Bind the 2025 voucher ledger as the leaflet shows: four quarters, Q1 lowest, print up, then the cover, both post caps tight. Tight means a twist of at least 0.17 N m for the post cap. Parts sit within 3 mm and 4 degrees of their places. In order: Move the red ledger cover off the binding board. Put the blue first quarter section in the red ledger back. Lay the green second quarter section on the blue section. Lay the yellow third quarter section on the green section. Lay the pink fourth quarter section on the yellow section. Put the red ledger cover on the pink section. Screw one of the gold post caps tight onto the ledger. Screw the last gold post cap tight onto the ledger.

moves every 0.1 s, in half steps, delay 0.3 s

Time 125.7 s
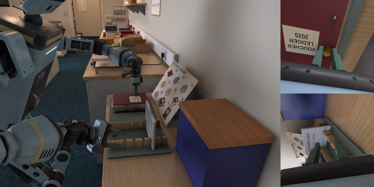C525 R484623402575549544469585458040e403566319 L493636540500600501496499600023e427563576

L500500500500498500511
hold
hold
hold
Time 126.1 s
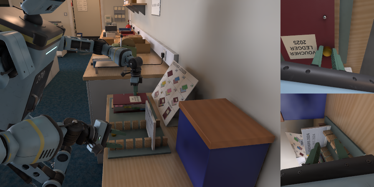C525 R484623402575549544469585458040e403566319 L493636540500600501520499598024e427563576

hold
L500500500500478500500
L500500500500450500500
L500500500500422500500
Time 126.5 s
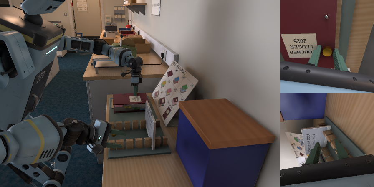C525 R484623402575549544469585458040e403566319 L493636540500600501511499599034e427563576

L500500500500402500500
L500500500500392500500
L500502500500388500500
L500500500500388500500
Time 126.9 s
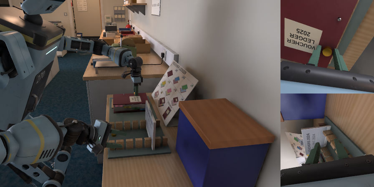C525 R484623402575549544469585458040e403566319 L493636540500600501458499591034e427564576

L500500500500390500500
L500500500500390500500
L500500500500388500500e498502500
L500500500500388500500
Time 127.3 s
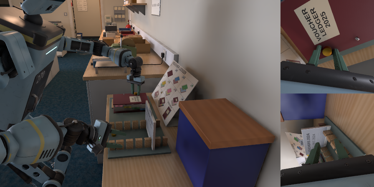C525 R484623402575549544469585458040e403566319 L493636540500600501405499531034e427566576

L500500500500388500500
L500502500500388500500
L500500500500390500500
L500500500500390500500
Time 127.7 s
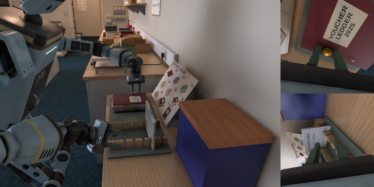C525 R484623402575549544469585458040e403566319 L493636540499600501413500450034e426567576

L500500500500390500500
L500500500502388500500
L500500500502388500500
L500500500500390498500e498504500
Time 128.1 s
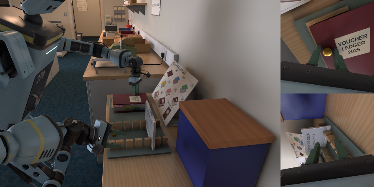C525 R484623402575549544469585458040e403566319 L493636540500600500478500402034e426569575

L500502500500390500500
L500500500500390500500
L500500500500390500500
L500500500500388500500
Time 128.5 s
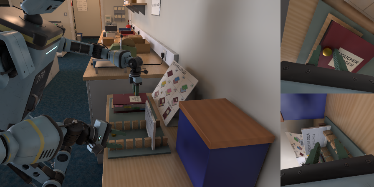C525 R484623402575549544469585458040e403565319 L493636540500600501557501418034e425571575

L500500500500388500500
L500502500500388500500
L500500500500394500500
L500500502500412500500
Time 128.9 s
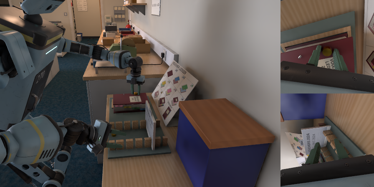C525 R484623402575549544469585458040e403566319 L493636540500600501599501487034e424573574

L500500500500444500466
L500500500500510500500
L500500500500570500500
L500500500500598500500
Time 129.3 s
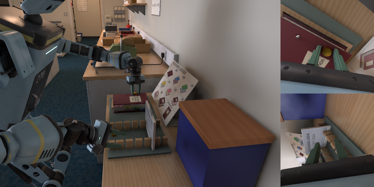C525 R484623402575549544469585458040e403566319 L493636540500600501587500549029e424576574

L500500500500604500500e505482507
L500500500500604500500
L500500500500604500500
L500500500500604500500
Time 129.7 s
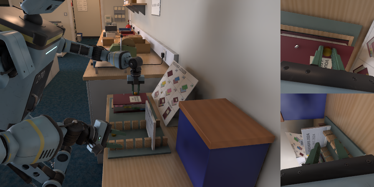C525 R484623402575549544469585458040e403566319 L493636540500600501599500488024e425573575

L500500500500604500500
L500500500500604500500
L500500500500604500500
L500500500500604500500
